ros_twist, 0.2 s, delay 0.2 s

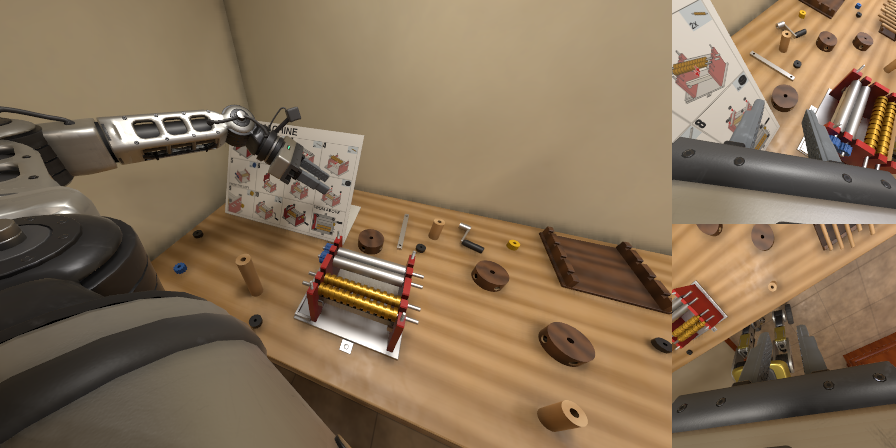R 360 -215 1266, 0 0 -100, 0 -100 0, 31. L 438 371 1040, 51 -60 -61, -75 -66 2, 46. Base. Head 40 42. Camera 104 54 1322, 57 48 -67, 64 -77 0

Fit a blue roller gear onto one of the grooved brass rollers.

right_twist: {linear: {x: 0.000, y: 0.000, z: 0.000}, angular: {x: 0.00, y: 0.00, z: 0.00}}
right_gripper: {position: 0.031}
left_twist: {linear: {x: 0.000, y: 0.000, z: 0.000}, angular: {x: 0.00, y: 0.00, z: 0.00}}
left_gripper: {position: 0.046}
cmd_vel: {linear: {x: 0.000, y: 0.000}, angular: {z: -0.44}}
head: {pan: 0.00, tilt: 0.00}
